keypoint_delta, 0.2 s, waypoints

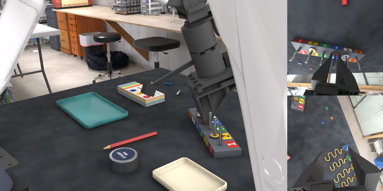R 322 139 323, 20 82 54, 84 -42 33, 75. L 118 285 612, 34 94 4, -11 0 99, 18. Camera 313, -1 35 94, 100 4 0

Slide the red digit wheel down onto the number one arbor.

L500500500500500496499500505
